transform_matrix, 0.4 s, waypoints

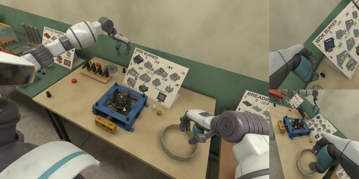R 504 -430 240, 0 0 -100, 81 58 -1, 36, tips 21 30 153, 33 87 155, 9 86 154. L 982 175 204, -1 0 -100, -84 54 1, 34, tips 21 -31 153, 33 -85 154, 9 -85 155. Base. Camera 102 -351 768, 67 30 -68, 46 -88 6
right matrix: -0.582 0.813 -0.004 0.504 0.813 0.582 -0.004 -0.430 -0.001 -0.006 -1.000 0.240; gripper: 0.036; thumb: 0.021 0.030 0.153; index: 0.033 0.087 0.155; middle: 0.009 0.086 0.154
left matrix: -0.537 -0.843 -0.013 0.982 -0.843 0.537 -0.001 0.175 0.008 0.010 -1.000 0.204; gripper: 0.034; thumb: 0.021 -0.031 0.153; index: 0.033 -0.085 0.154; middle: 0.009 -0.085 0.155
base: 0.000 0.000 0.000

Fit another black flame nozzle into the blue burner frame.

right matrix: -0.582 0.813 -0.003 0.505 0.813 0.582 -0.003 -0.430 0.000 -0.004 -1.000 0.240; gripper: 0.037; thumb: 0.021 0.029 0.153
left matrix: -0.504 -0.864 -0.001 1.013 -0.864 0.504 0.000 0.181 0.001 0.001 -1.000 0.114; thumb: 0.022 -0.030 0.153; index: 0.034 -0.084 0.154; middle: 0.009 -0.086 0.154
base: -0.001 0.000 0.000
